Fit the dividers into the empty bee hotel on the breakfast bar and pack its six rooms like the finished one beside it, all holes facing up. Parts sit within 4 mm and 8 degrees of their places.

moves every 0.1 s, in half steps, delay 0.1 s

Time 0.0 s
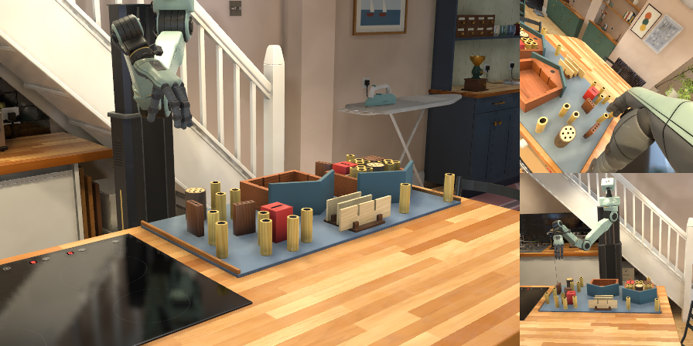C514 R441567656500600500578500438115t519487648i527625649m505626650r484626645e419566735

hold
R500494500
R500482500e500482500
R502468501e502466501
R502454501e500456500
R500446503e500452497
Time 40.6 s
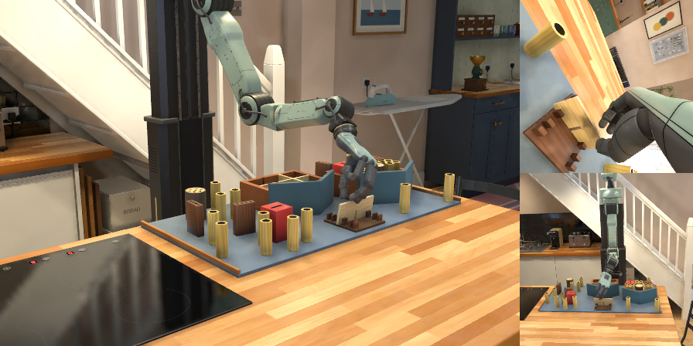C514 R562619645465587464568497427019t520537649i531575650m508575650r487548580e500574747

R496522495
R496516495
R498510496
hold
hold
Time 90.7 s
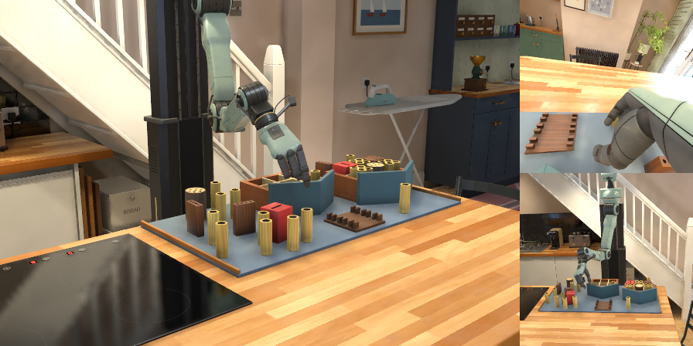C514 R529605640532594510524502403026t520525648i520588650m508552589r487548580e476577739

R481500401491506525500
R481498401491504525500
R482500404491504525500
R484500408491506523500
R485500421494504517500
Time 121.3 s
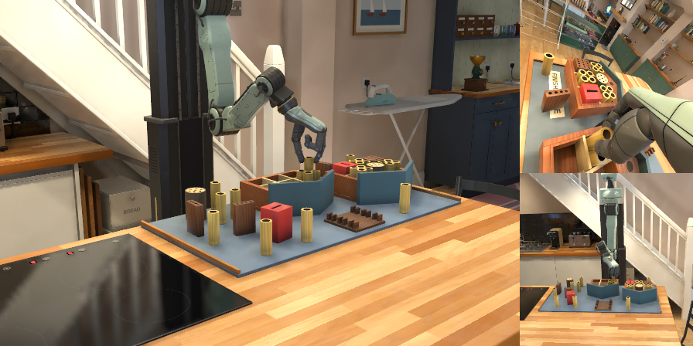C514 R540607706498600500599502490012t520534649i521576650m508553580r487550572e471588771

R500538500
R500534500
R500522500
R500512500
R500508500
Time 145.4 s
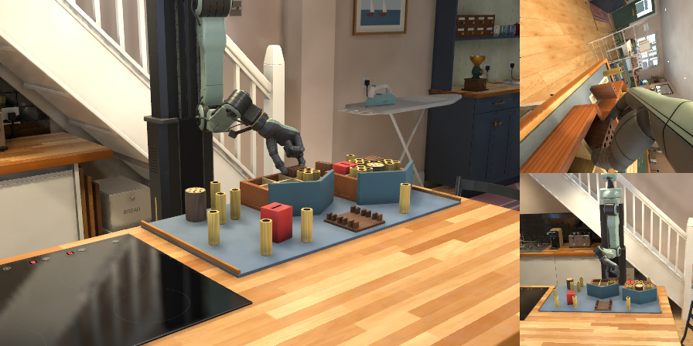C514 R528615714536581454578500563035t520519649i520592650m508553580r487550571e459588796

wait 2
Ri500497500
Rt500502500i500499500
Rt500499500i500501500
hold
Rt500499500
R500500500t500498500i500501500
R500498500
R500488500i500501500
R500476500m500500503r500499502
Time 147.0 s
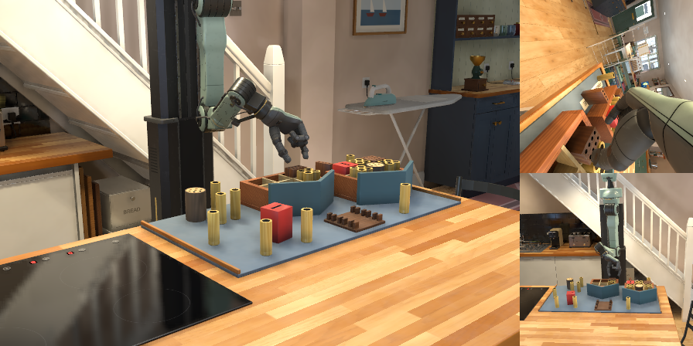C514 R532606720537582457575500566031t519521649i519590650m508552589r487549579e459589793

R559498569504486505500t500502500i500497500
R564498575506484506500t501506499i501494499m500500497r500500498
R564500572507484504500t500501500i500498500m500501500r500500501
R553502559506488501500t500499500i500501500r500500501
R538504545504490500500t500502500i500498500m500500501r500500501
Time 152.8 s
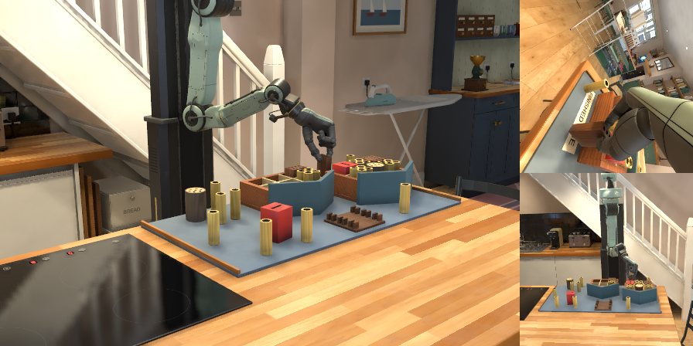C514 R555612741519587454592500538005t519539649i521573650m508553580r487550571e448588795

R502494501500516500500t501505499r500501500
R502496501500516500500
R502496501498514499500
R502496501498514499500
R503496499500516500500
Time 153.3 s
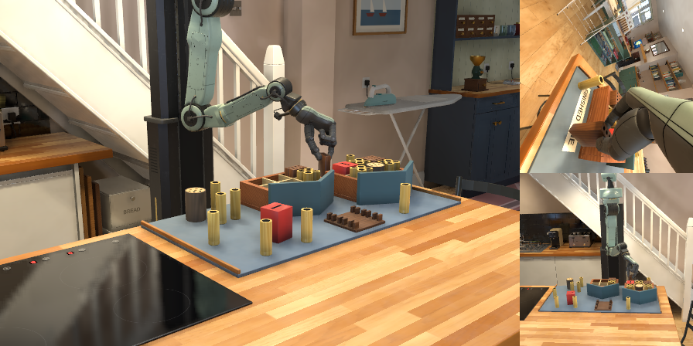C514 R555611741512586451597500524005t520539649i521573650m508553580r487551571e447587794

R503496499500516500500
R503498502500516500500
R502500501500516500500
R502502501500514500500
R502504501500514500500
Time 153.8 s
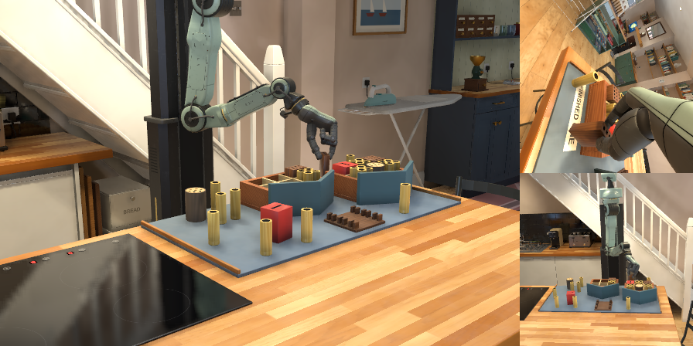C514 R555611741505587450600500509005t520539649i521573650m508553580r487551571e447588792

R503504499500514500500
R503504499500514500500
R502504501500514500500
R502504501500514500500
R500504500500516500500
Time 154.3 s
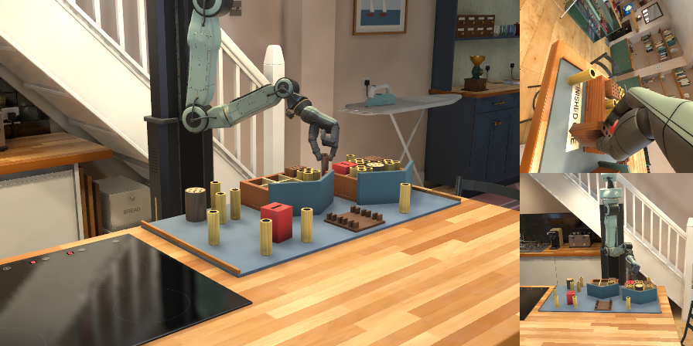C514 R555612741498587450600500495005t520539649i521573650m508553580r487551571e448588790

R502504501500516500500
R503502499498514499500
R503502499498514499500
R500504500500514500500
R502504501500514500500
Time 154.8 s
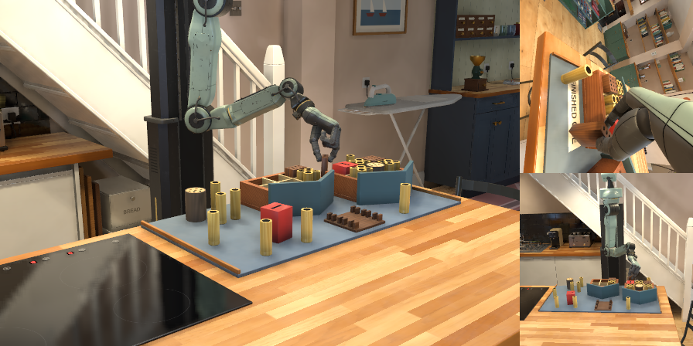C514 R555613741491586451598499481005t520539649i521573650m508553580r487551571e450588788

R502504501500514500500
R500506500500514500500
R503504499500514500500
R503504499500516500500
R500504500500516500500
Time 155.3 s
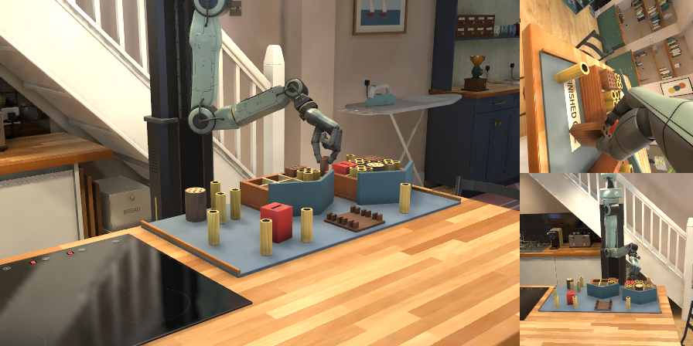C514 R556614741484586452594499467005t520539649i521573650m508553580r487551571e454589787

R500504500499512502500
R503504499499508502500
R500508500
R499510502
R500508500
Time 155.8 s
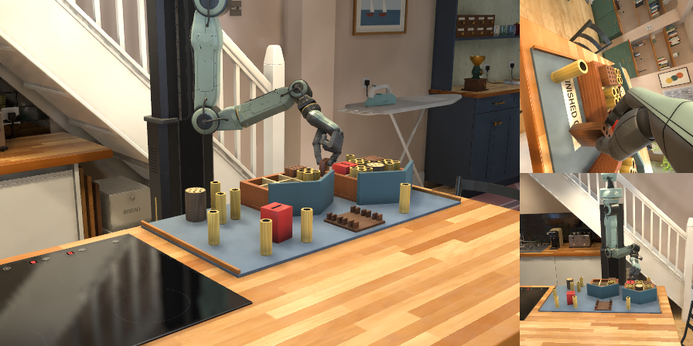C514 R556616741480586453592500461005t520539649i521573650m508553580r487551571e456589786

R500502500
hold
hold
R500504500
R500510500
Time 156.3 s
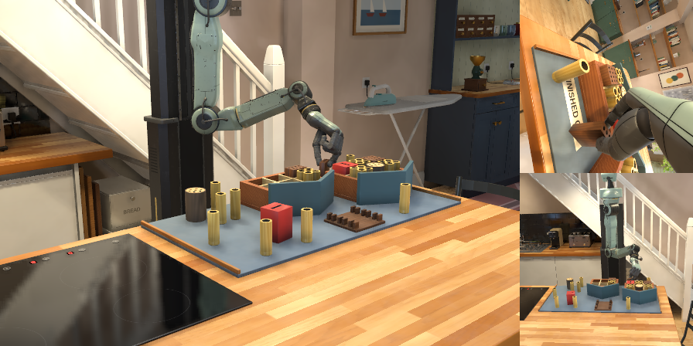C514 R556617741480586453592500461005t520539649i521573650m508553580r487551571e455589786

hold
R500504500501500498500
hold
hold
Rt501504499i500497499
Rt500501500i500499500
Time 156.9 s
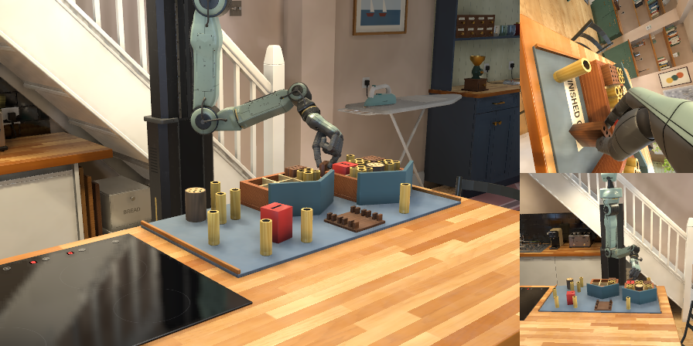C514 R556618741481586454592499461007t519537649i521575650m508553580r487551571e455589787

Rt500499500i500501500
hold
Rt500499500i500501500
Rt500499500i500501500
Rt500497500i499503500
Rt500495500i499504500m500500502r500499503
Rt500496500m500501504r500498505
Rt500498500m500501504r500499506
Rm500500503r500499505
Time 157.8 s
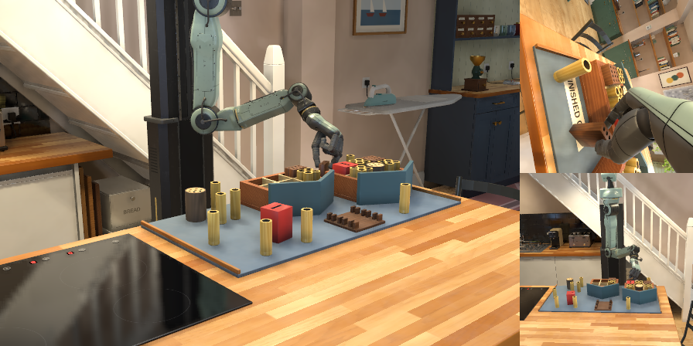C514 R556618741481586454592499461015t519533649i520579651m508554583r487549576e455589787

Rm499500503
Rr500500502
Rm500500503
Rm500500502r500500501
hold
Rm500499502
R500498500
R500488500
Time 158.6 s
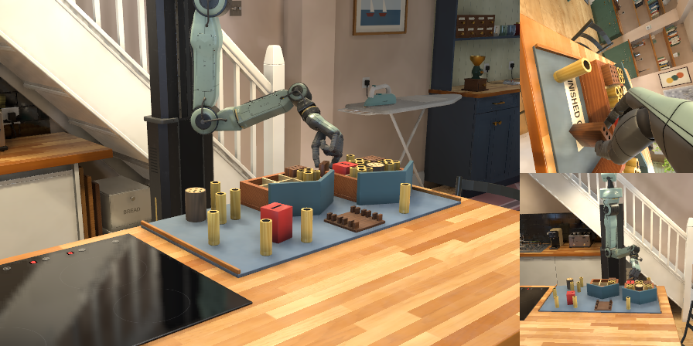C514 R556618741481586454592499461014t519533649i520579651m508553589r487548580e455589787

R500480500
R500478500500492500500
R497478501499484502500
R497482501497482501500t500496500i499504500
R498486499498482499500t500493500i499507500
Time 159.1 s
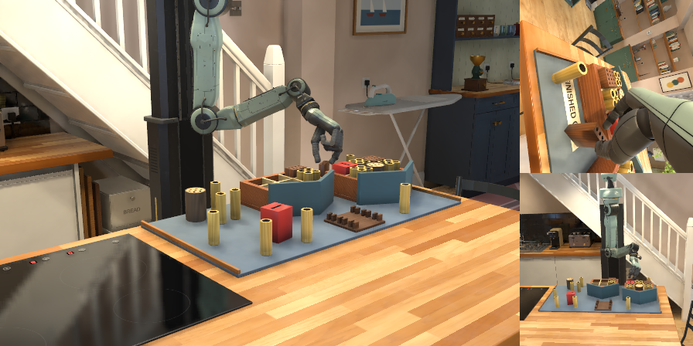C514 R556613741484586452595500468014t519533649i520579651m508553589r487548580e454589787

R497490501500480500500t500490500i499510500
R497490501500480500500t501489500i500511500
R498490499498482499500t501489500i500511500
R500490500498482499500t500489500i500511500
R497490501498482499500t500491500i500508500
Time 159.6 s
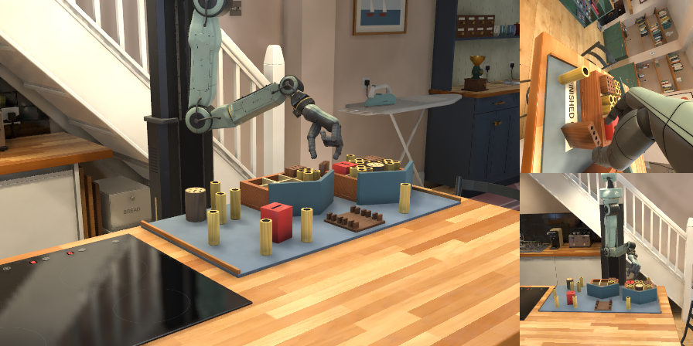C514 R556610741495585448599499488040t520516649i520597651m508553589r487548580e449588789

R498488499498482499500i500505499
R498490499500482500500
R500492500500482500500
R500490500498482499500
R501492498498482499500
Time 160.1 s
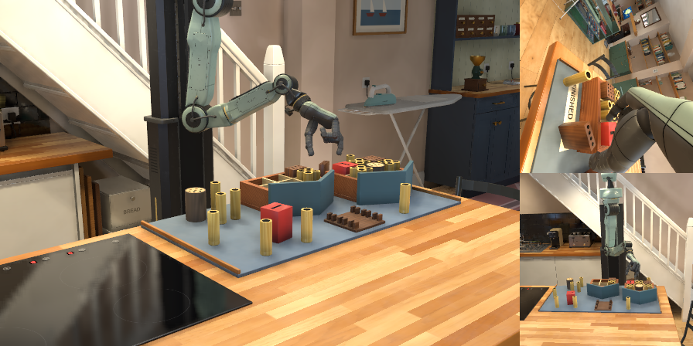C514 R556607741503585447600498504047t520511649i520601650m508553589r487548580e447588791

R501492498500482500500
R502492497500482500500
R505496496498480499500
R508500495498478499500
R509500494498478499500
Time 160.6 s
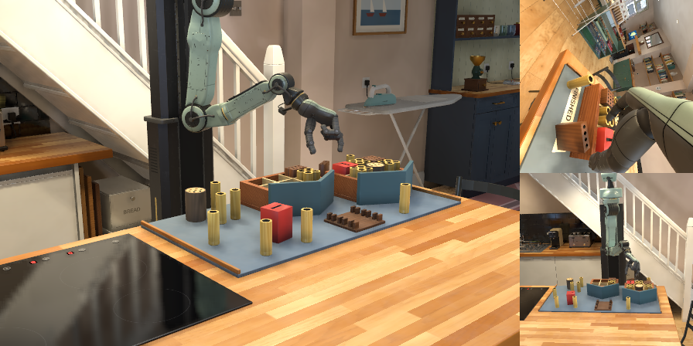C514 R557605740514584448597498522047t520511649i520602650m508553589r487548580e448588792

R507500493498478499500
R504500493500476500500
R500500496500476500500
R494500499498478499500
R489500503498478499500
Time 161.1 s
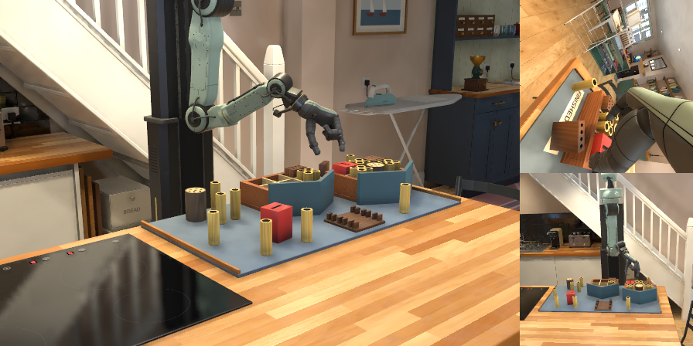C514 R559605739526583451590498544047t520511649i520602650m508553589r487548580e451588793

R486500503499476502500
R486500503499476502500
R489502503498478499500
R489502503498478499500
R486502503500478500500
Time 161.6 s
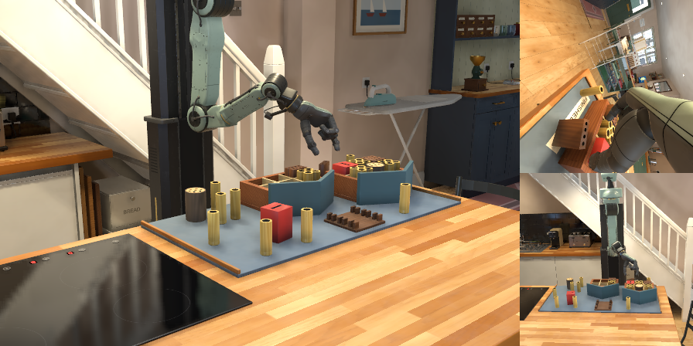C514 R556605740537582457578498562047t520511649i520602650m508553589r487548580e453588794

R486500503500478500500
R486500503499478502500
R488500504499476502500
R489500503498478499500
R487502502498480499500
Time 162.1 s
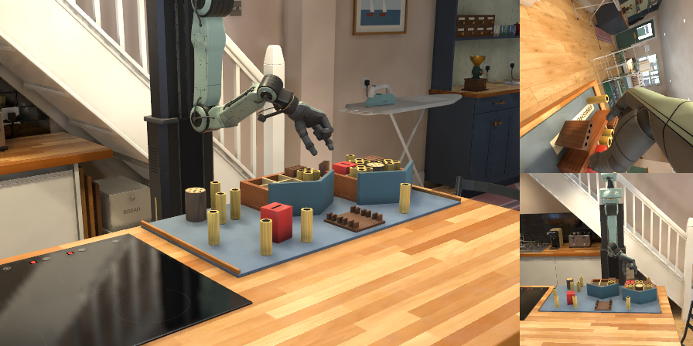C514 R552605742547581465561499579047t520511649i520602650m508553589r487548580e456589793

R489504503499482502500
R492504502499484502500
R496506500500486500500
R498508499500488500500
R498508499500488500500
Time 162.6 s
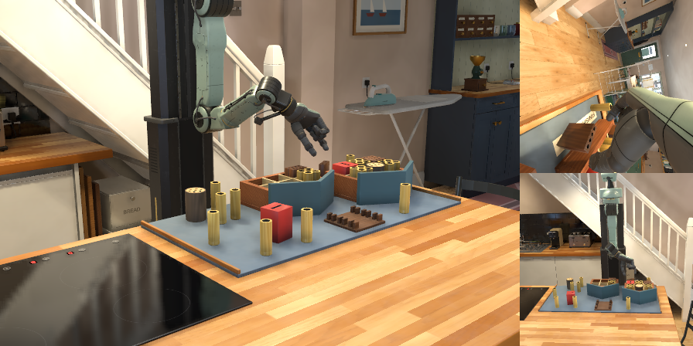C514 R550607742552581472548499588047t520511649i520602650m508553589r487548580e459589791

R498508499499486502500
R500508500499488502500
R500506500500492500500
hold
R500502500500498500500
